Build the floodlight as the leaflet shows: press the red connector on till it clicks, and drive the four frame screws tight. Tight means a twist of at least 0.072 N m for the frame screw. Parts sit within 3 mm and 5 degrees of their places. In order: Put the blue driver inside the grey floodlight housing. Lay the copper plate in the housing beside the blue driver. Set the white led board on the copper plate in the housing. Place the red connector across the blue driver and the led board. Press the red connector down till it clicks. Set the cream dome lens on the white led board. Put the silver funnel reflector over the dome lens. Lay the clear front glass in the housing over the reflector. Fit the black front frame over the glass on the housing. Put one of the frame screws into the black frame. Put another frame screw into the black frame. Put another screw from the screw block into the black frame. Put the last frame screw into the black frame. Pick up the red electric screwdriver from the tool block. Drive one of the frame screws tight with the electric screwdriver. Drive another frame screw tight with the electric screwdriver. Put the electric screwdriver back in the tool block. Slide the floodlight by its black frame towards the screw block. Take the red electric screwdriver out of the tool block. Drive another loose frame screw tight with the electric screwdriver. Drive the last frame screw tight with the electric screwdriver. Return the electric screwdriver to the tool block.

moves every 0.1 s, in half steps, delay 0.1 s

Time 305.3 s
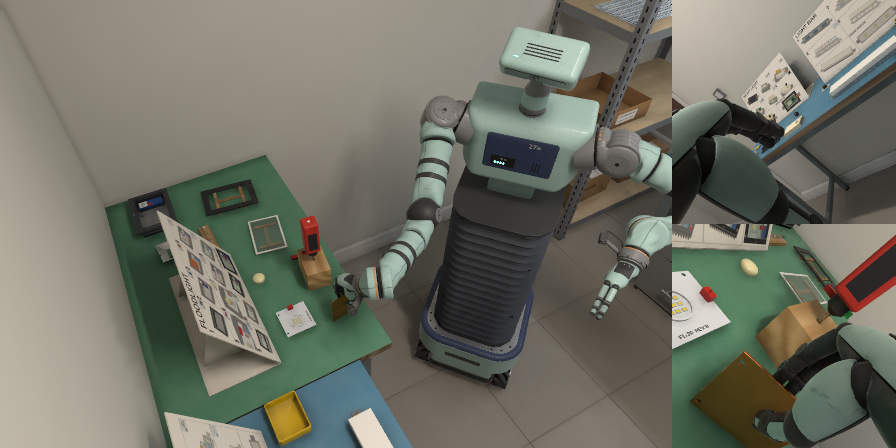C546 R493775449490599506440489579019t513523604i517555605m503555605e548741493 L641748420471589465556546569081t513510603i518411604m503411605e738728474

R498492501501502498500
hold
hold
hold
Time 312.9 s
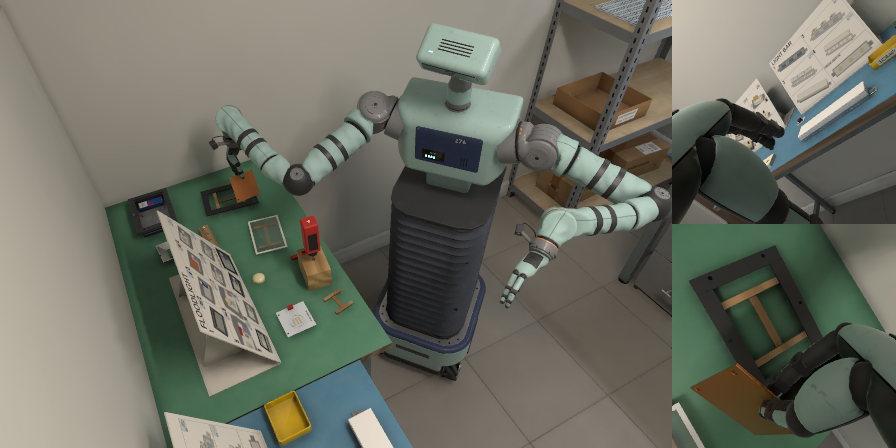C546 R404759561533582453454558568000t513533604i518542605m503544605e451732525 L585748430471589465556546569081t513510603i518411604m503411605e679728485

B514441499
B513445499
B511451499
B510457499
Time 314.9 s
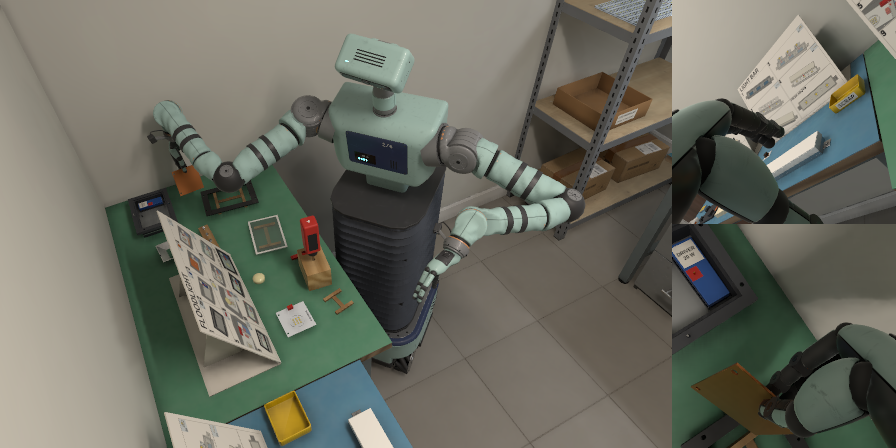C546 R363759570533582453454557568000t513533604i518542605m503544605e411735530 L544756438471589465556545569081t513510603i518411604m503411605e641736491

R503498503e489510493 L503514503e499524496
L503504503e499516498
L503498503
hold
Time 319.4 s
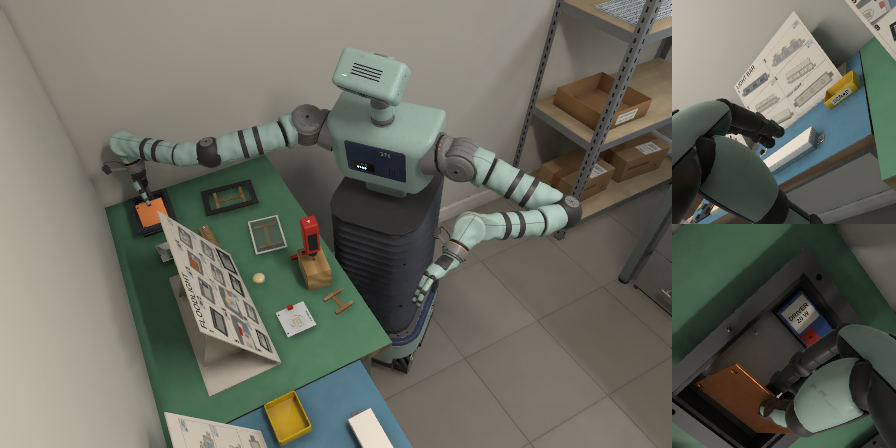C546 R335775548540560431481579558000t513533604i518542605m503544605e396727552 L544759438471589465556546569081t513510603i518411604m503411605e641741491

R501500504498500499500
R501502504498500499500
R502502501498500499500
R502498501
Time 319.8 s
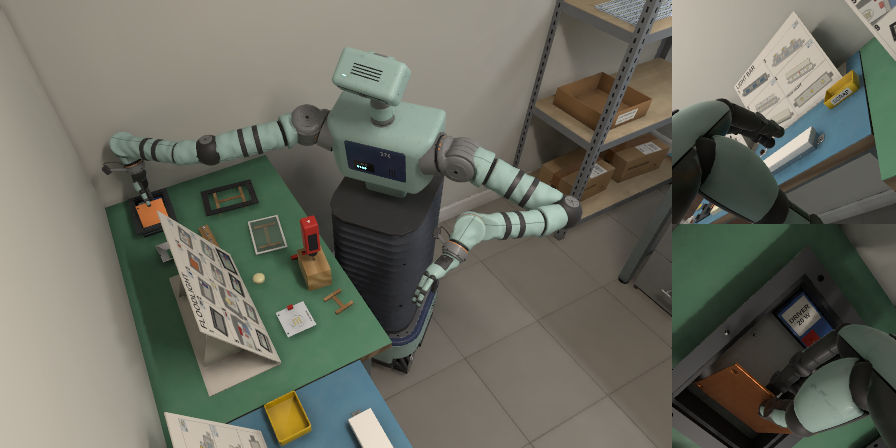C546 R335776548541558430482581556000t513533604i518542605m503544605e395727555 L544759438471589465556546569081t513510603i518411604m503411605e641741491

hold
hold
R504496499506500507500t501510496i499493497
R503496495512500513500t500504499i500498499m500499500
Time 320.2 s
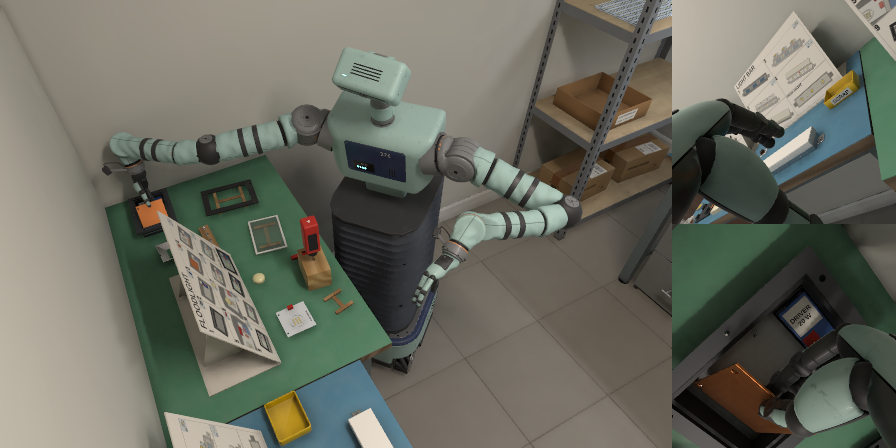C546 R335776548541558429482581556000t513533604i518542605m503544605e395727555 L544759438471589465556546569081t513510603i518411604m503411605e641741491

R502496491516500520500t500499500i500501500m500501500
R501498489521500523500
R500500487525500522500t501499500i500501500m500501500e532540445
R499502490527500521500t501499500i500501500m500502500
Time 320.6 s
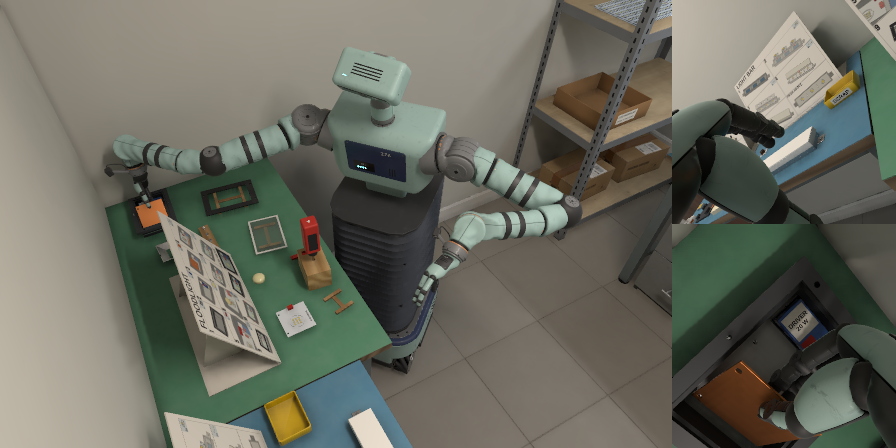C546 R334777547532571437472570565001t513531604i518544605m503545605e399731543 L544759438471589465556546569081t513510603i518411604m503411605e641741491

R496504495529498519500t500495500i500505500m500506500
R495506497529498514500t500497500i500506500m500504500
R498506499527500513500t500493500i500512499m500508500
R499506498525500513500t500489500i500517498m500511500
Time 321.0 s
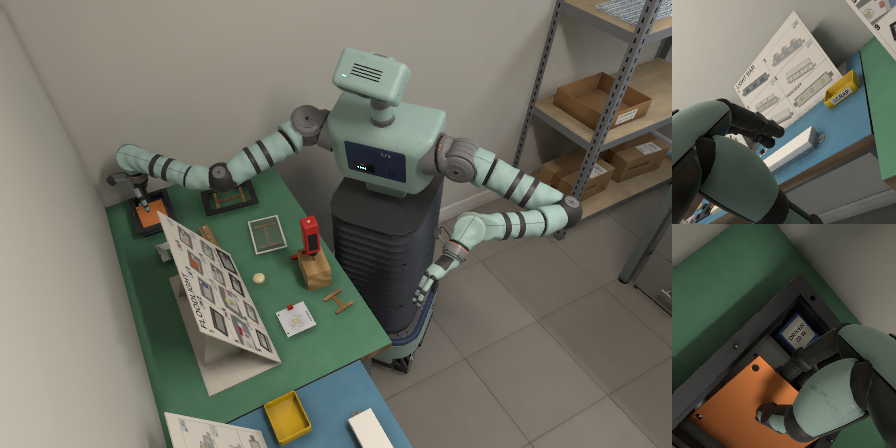C546 R333779546521587455463550578008t513528604i519548605m503550605e405740535 L544759438471589465556546569081t513510603i518411604m503411605e641741491

R499506498520500511500t499491500i499512499
R500504500514500506500i499504501m500507500
Rm501504500
R501498502502500501500i500497501m500501500
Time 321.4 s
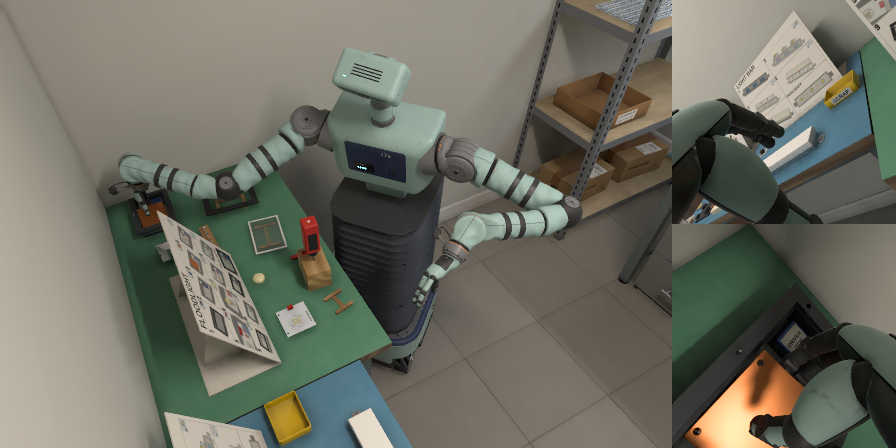C546 R332781546514594469460534585031t513519604i518563604m503561605e408745533 L544759438471589465556546569081t513510603i518411604m503411605e641741491

Rm500499500
hold
Ri500498500
R501500502502500501500
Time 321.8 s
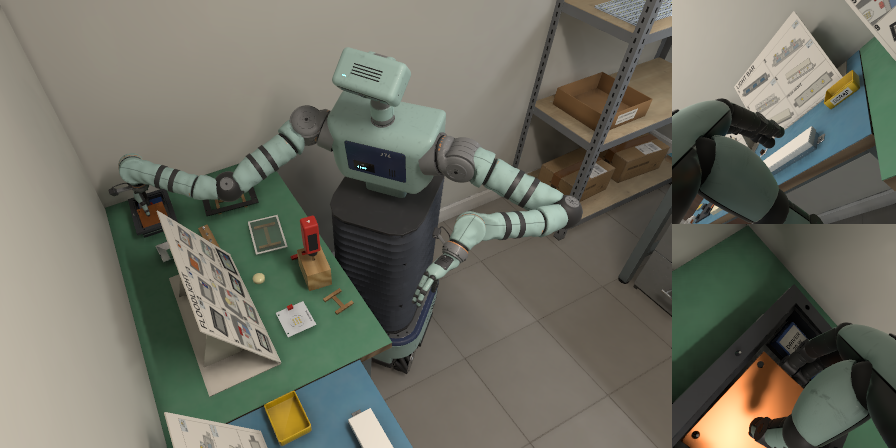C546 R332781546514594470460533585031t512518604i518561605m503561605e409746533 L544759438471589465556546569081t513510603i518411604m503411605e641741491

R501504504505502503500
R502506506505502503500
R500504506505500503500
R500502506505500503500
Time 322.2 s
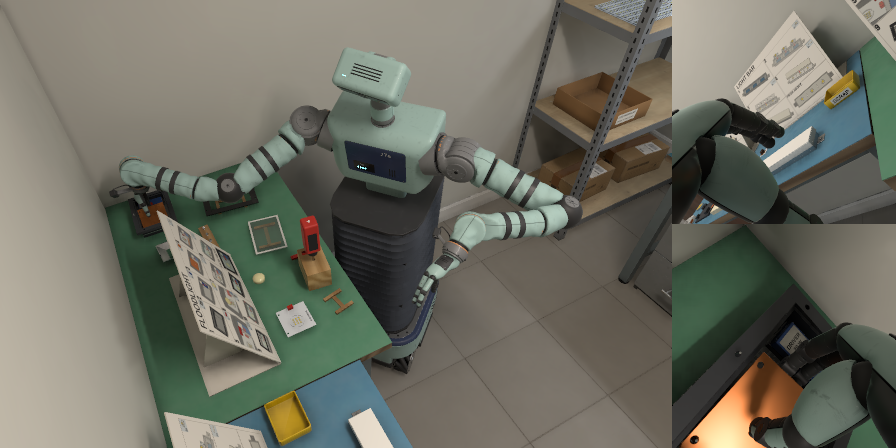C546 R332783547512595473460530587030t512518604i518560605m503561605e409747533 L544759438471589465556546569081t513510603i518411604m503411605e641741491

R500502506505500503500
R500502506505500503500
R500500506505500503500t500497500i500503500m500503500
R499500504507500504500
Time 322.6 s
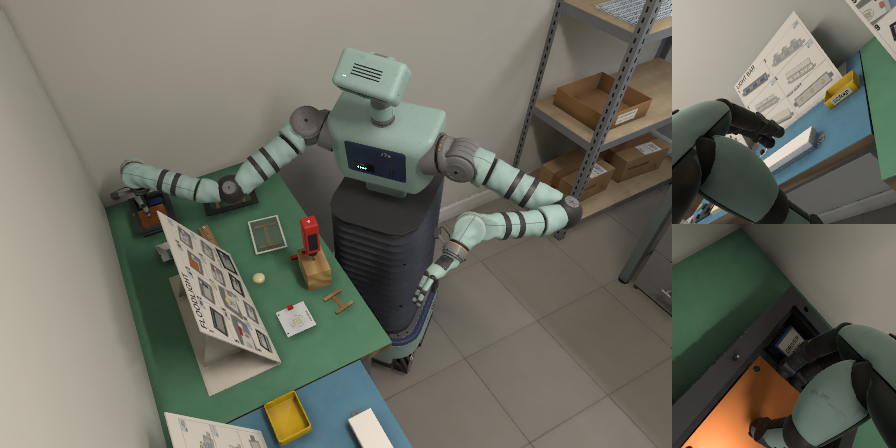C546 R331784548511597477459526588030t512518604i518560605m503561605e410749534 L544759438471589465556546569081t513510603i518411604m503411605e641741491

R501498504509500503500i500503500m500505500
R504492505505500503500t500493501i500507500m500512501
R508484506502500501500t500493500i500508500m500514500
R511478503
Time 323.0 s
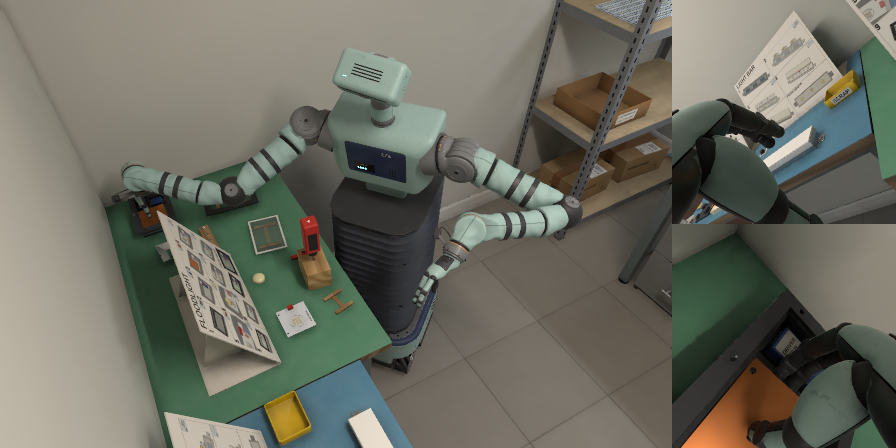C546 R331783549508598482459520589042t512512605i518566606m503567605e411751533 L544760438471589465556546569081t513510603i518411604m503411605e641741491

R513474502
R515472500m500499500
R515474500m500497500
R509482502
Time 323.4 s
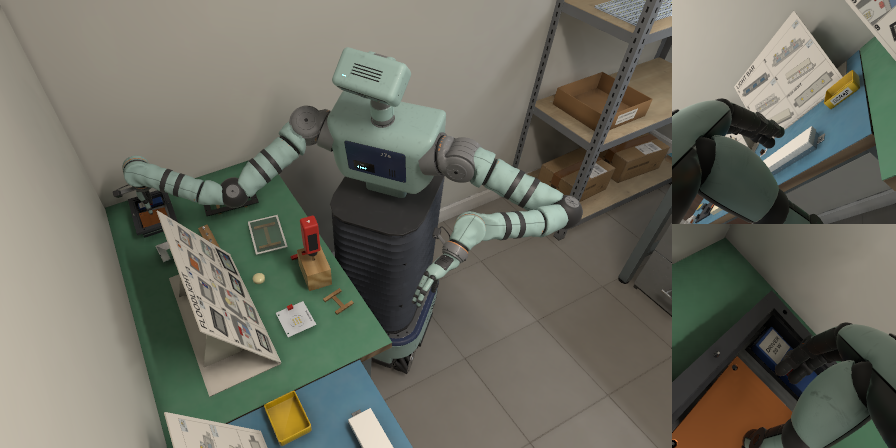C546 R334779549508598483459519589051t512509604i518571606m503574605e412750531 L544759438471589465556546569081t513510603i518411604m503411605e641741491

Rm500498500
hold
R502498501
hold
R505498503
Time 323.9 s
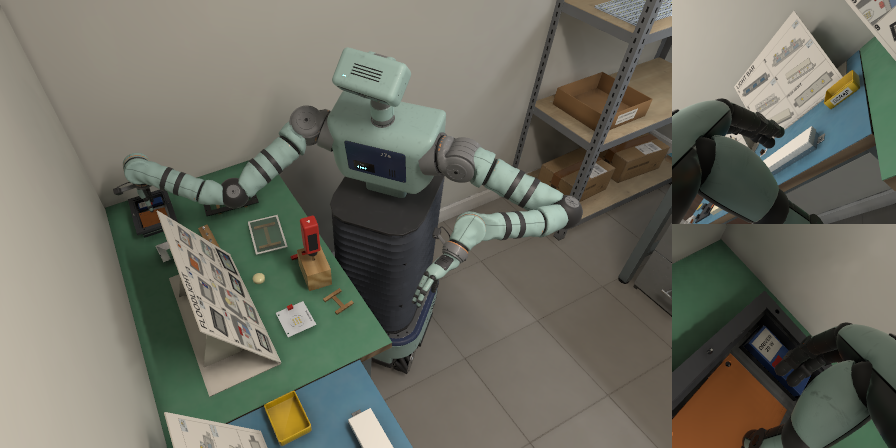C546 R335777549508598483459519589050t512508604i518571606m503571605e413749530 L544759438471589465556546569081t513510603i518411604m503411605e641741491

R517504509503500503500
R531510514507500504500
R529512512507500504500
R519514509
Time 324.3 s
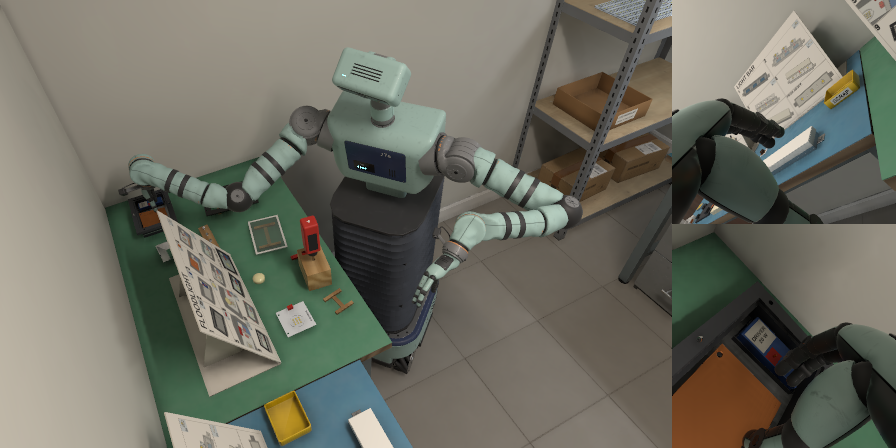C546 R338778550506599485458516589050t512508604i518571606m503571605e416754529 L544759438471589465556546569081t513510603i518411604m503411605e641741491

R510516505502500499500 L501496502
R503516503
R501514502
R501512502
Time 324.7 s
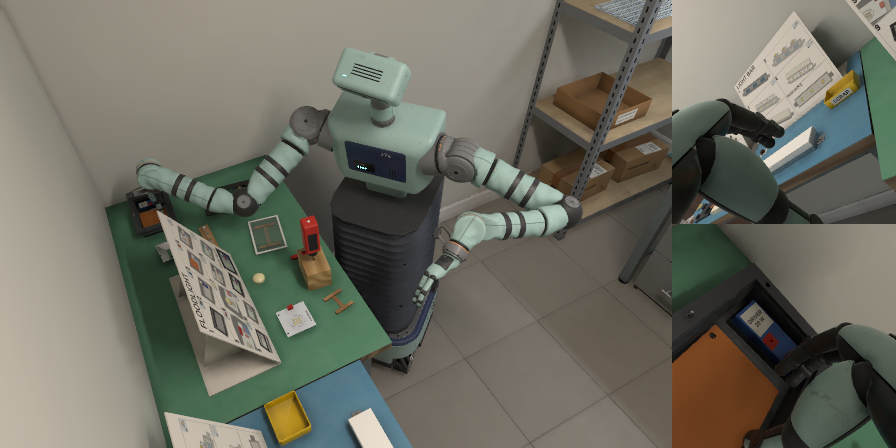C546 R341783551506599487458514590050t512508604i518571606m503571605e419758529 L544759438471589465556546569081t513510603i518411604m503411605e641741491

R501508502
R502504499
R502504499
R502504499
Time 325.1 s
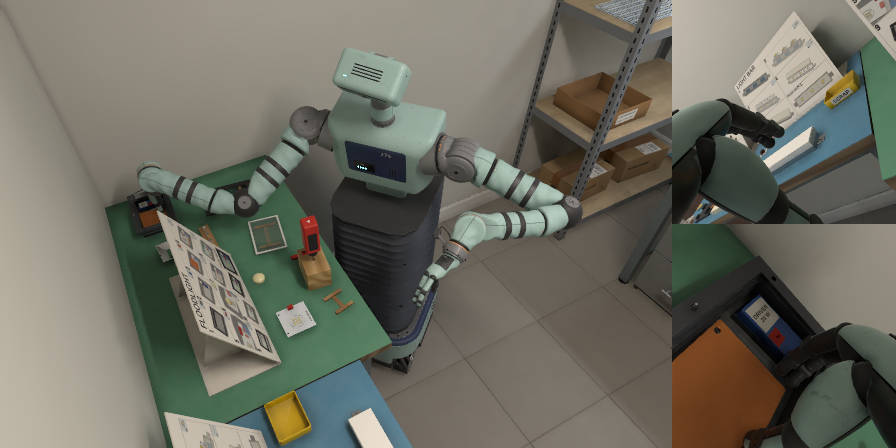C546 R341784551506599488458514590049t512508604i518571606m503570605e419759529 L544759438471589465556546569081t513510603i518411604m503411605e641741491

Rm500501501
R501502498m500500501
R501502498
R501502498
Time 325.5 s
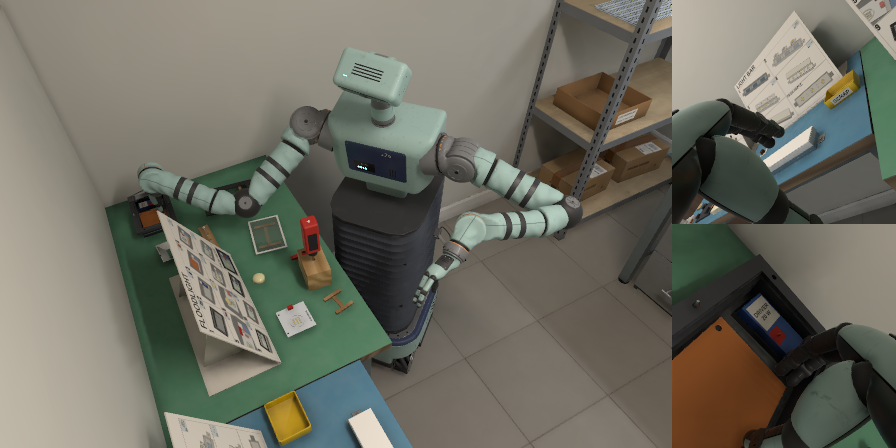C546 R341784551505599488458513590050t512508604i518571606m504572605e420759529 L544759438471589465556546569081t513510603i518411604m503411605e641741491

R500498500
R499492502m500499500
R497486503
R494482502
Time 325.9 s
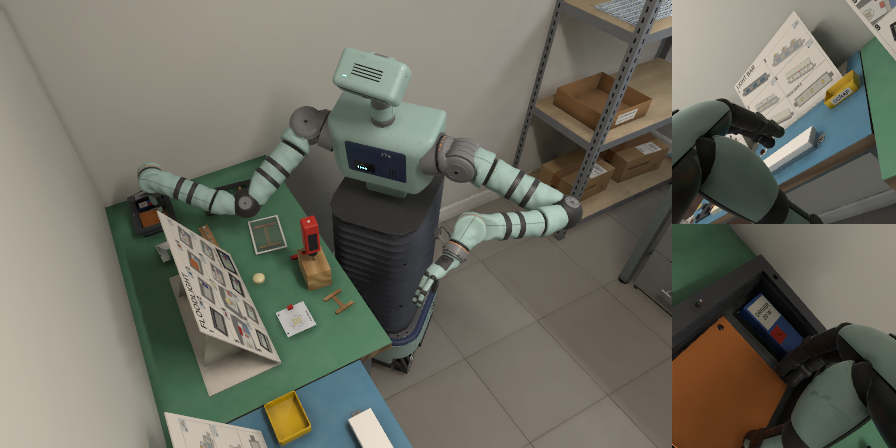C546 R341784551506599488458514590050t512508604i518571606m504571606e419758528 L544759438471589465556546569081t513510603i518411604m503411605e641741491

R489476497
R483472492
R483472491
R485474492
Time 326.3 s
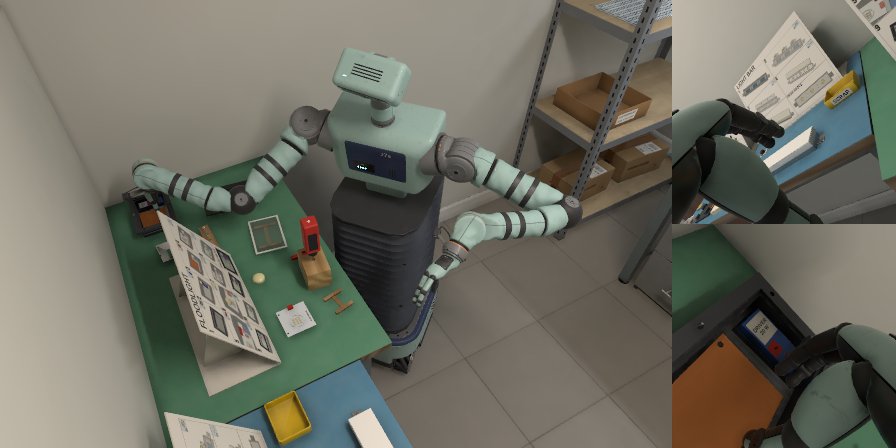C546 R338779549506599487458514590050t512508604i518571606m504571605e416753528 L544759438471589465556546569081t513510603i518411604m503411605e641741491

R491484497
hold
hold
hold
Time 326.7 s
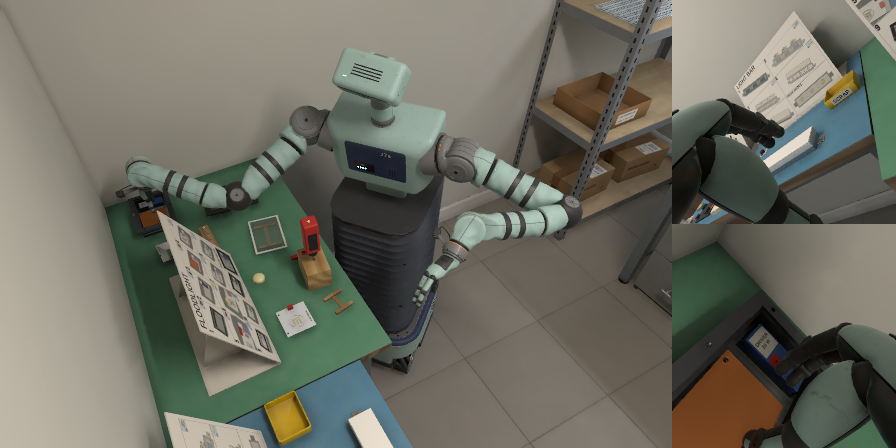C546 R336777548506599487458514590050t512508604i518571606m504571605e415751529 L544759438471589465556546569081t513510603i518411604m503411605e641741491

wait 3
R501498502
hold
hold
R516504512
R529512521
R524514518
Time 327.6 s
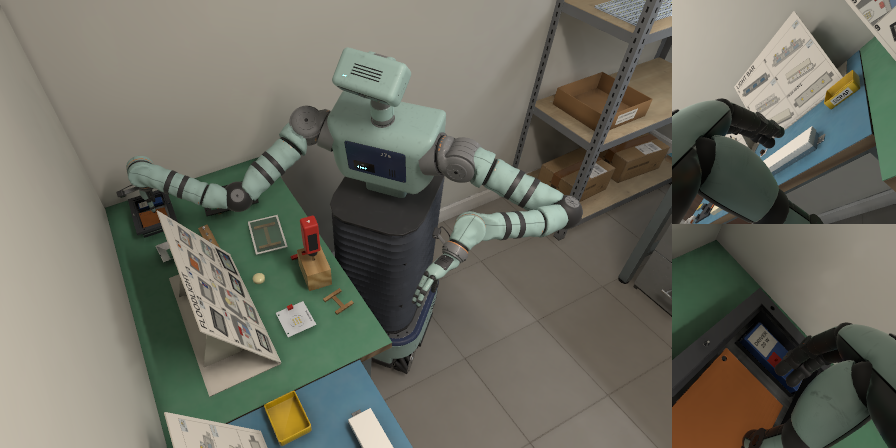C546 R337777549506599487458514590050t512508604i518571606m504571605e416753528 L544759438471589465556546569081t513510603i518411604m503411605e641741491

R514516511
R506518505
R501518502
R501514502
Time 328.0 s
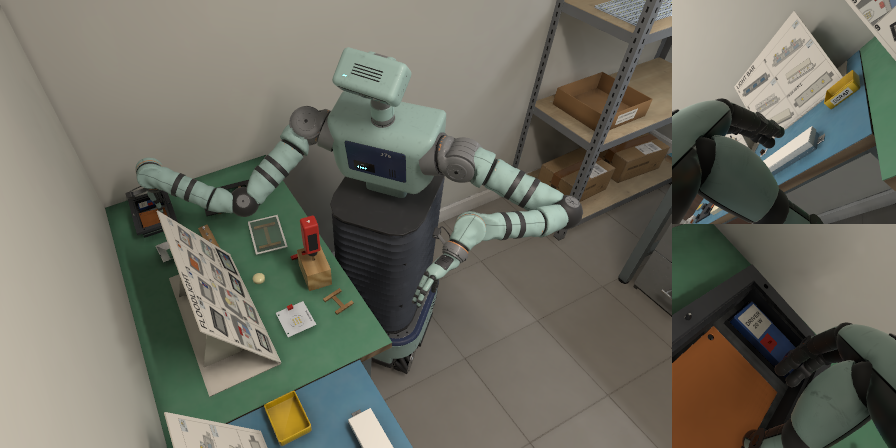C546 R341782552506599487458514590050t512508604i518571606m504571605e419757528 L544759438471589465556546569081t513510603i518411604m503411605e641741491

R501510502
R502506501
R502506499
hold
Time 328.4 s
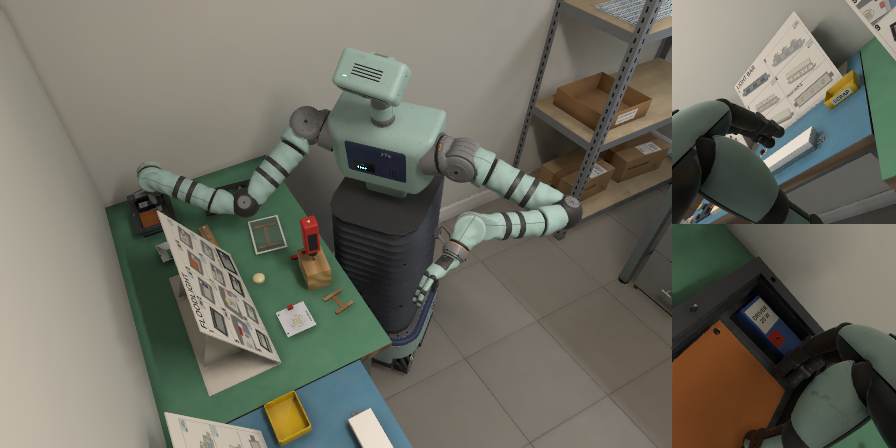C546 R341784552506599487458514590049t512508604i518571606m504569605e419759529 L544759438471589465556546569081t513510603i518411604m503411605e641741491

R501504498m500502500
R501504498
R501504498
R501502498
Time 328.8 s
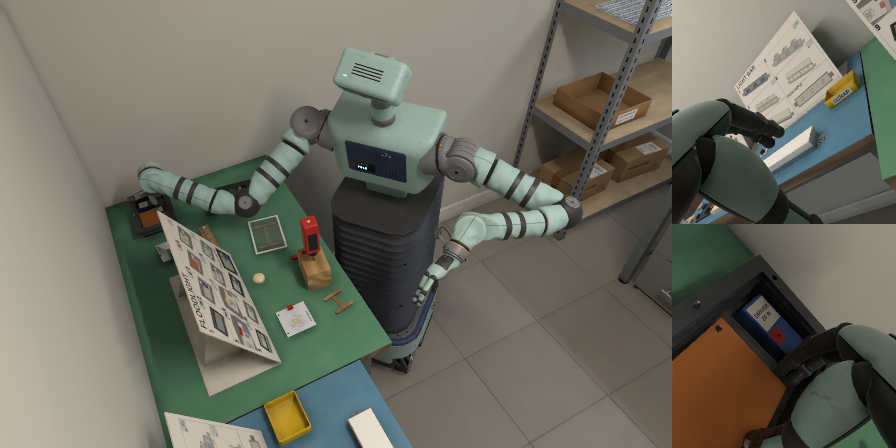C546 R341785551505599488458513590050t512508604i518571606m504571605e420759528 L545759438471589465556546569081t513510603i518411604m503411605e641741491

R501502498
R500498500m499499501
R499492504m500498501
R495488506
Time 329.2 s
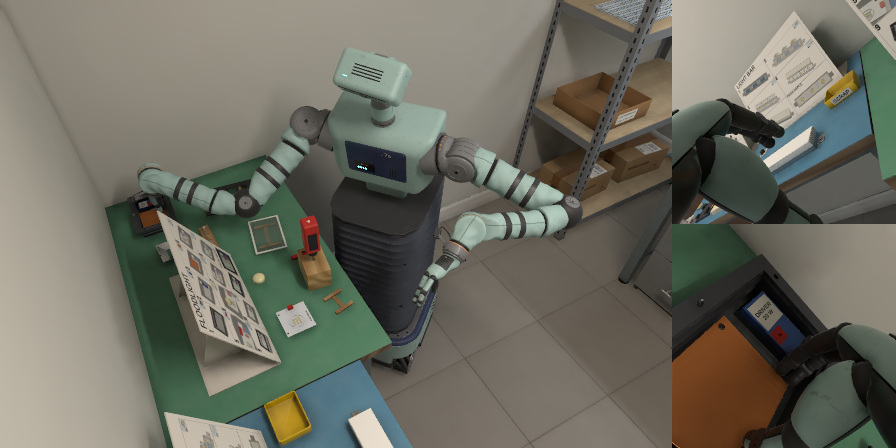C546 R341784550505599488458513590050t512508604i518571606m503572605e420759528 L544759438471589465556546569081t513510603i518411604m503411605e641741491

R495482504m500499500
R489476497
R483472492
R483472491e483480507
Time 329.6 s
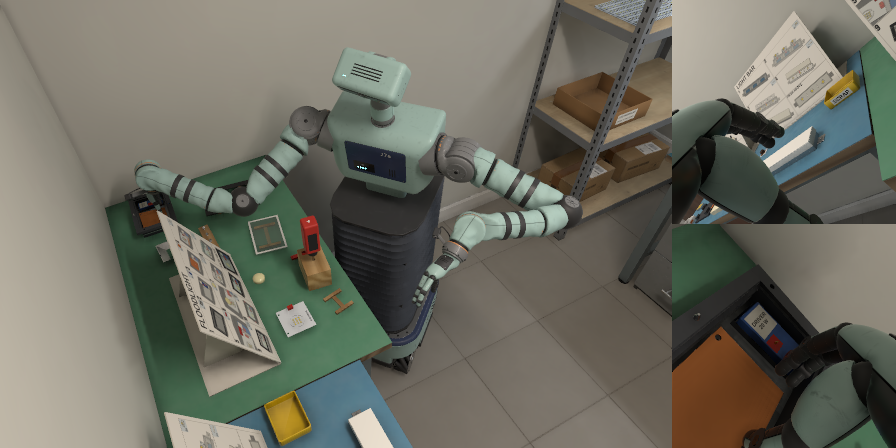C546 R339781550506599487458514590050t512508604i518571606m503570606e418756528 L544759438471589465556546569081t513510603i518411604m503411605e641741491

R485474492
R491482497
hold
hold
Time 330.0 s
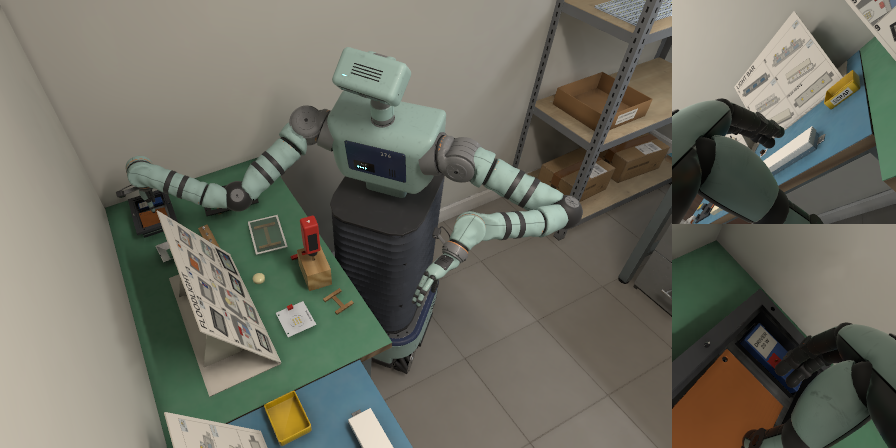C546 R336776548506599487458514590050t512508604i518571606m503570606e415752529 L544759438471589465556546569081t513510603i518411604m503411605e641741491

hold
R515506510
R529514519
R524516518
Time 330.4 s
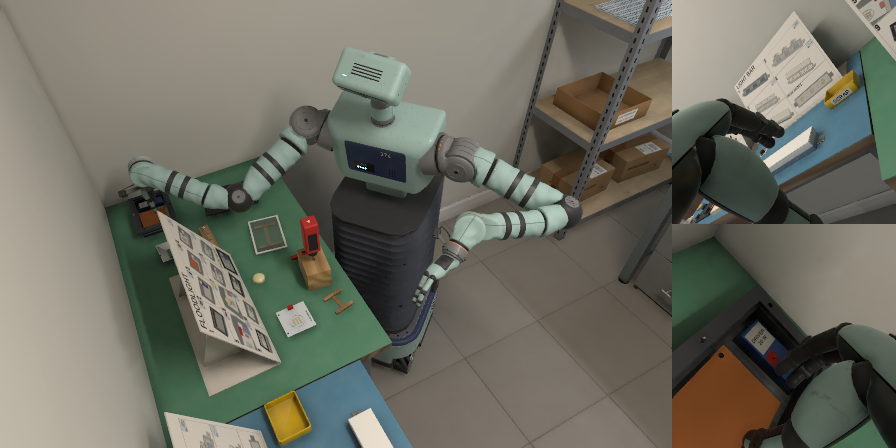C546 R338778550506599487458514590050t512508604i518571606m503570606e416753529 L544759438471589465556546569081t513510603i518411604m503411605e641741491

R514516511
R507518504
R503518503
R501514502
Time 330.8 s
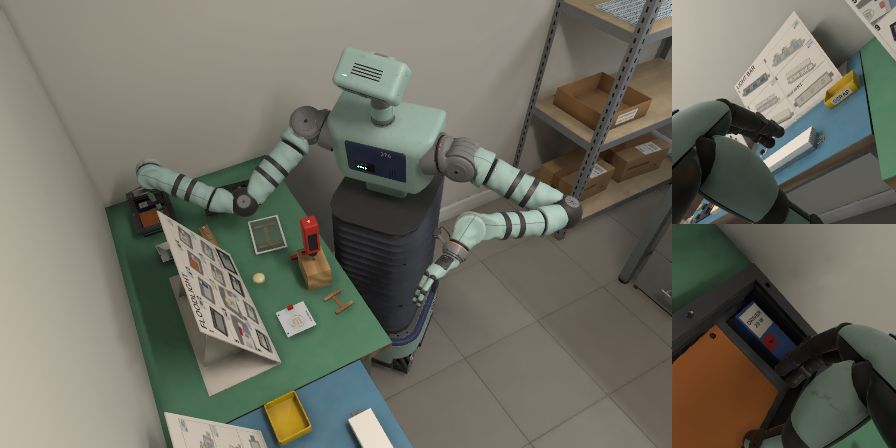C546 R341782551506599487458514590050t512508604i518571606m503570606e419758529 L544759438471589465556546569081t513510603i518411604m503411605e641741491

R501510502
R502506501
R502504499
R500504500m500501500
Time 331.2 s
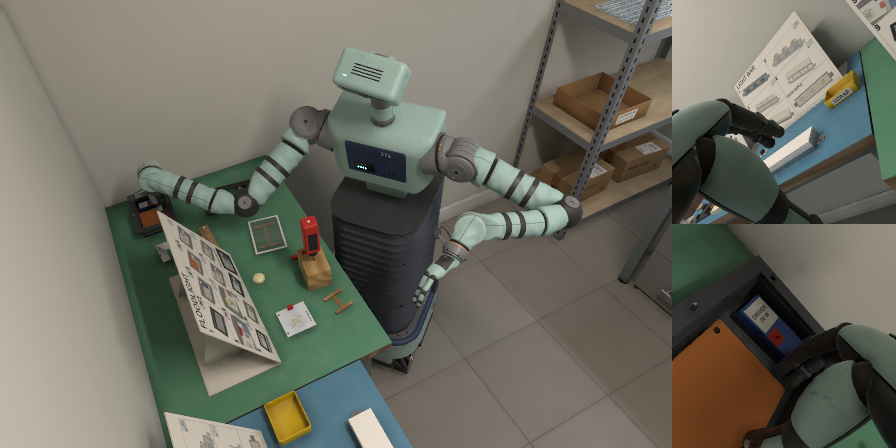C546 R341784551506599488458514590049t512508604i518571606m503570606e419759529 L544759438471589465556546569081t513510603i518411604m503411605e641741491

R500506500
R501506498m500501500
R501504498
R501504498
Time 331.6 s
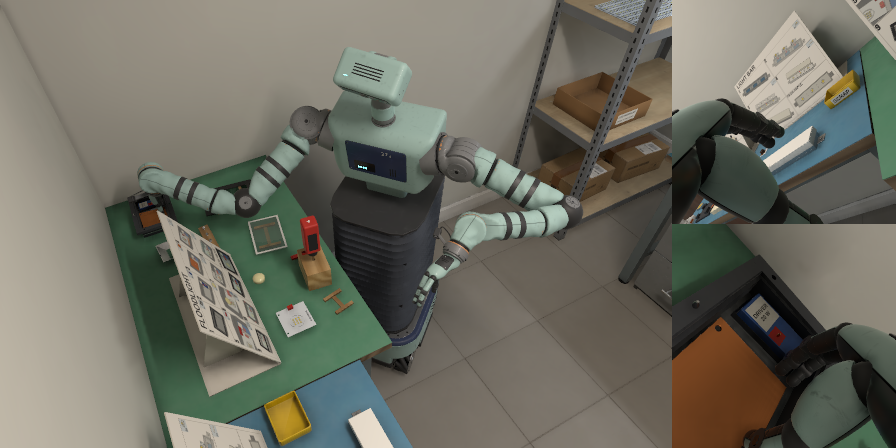C546 R341785551505599488458513590050t512508604i518571606m503572605e420759529 L545759438471589465556546569081t513510603i518411604m503411605e641741491

R501504496
R503504495
hold
R499498502
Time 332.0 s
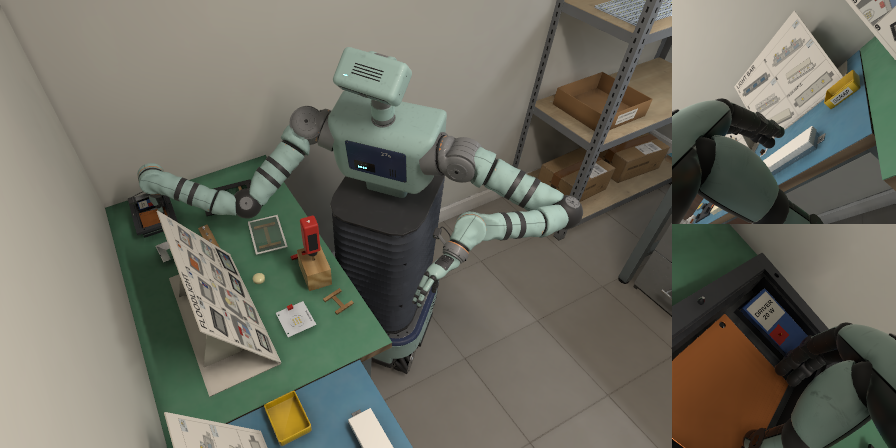C546 R341785550505599488458513590050t512508604i518571605m503571605e420759528 L544759438471589465556546569081t513510603i518411604m503411605e641741491

R497494505
R498492507m501500500
R497488505
R494482502m500499500
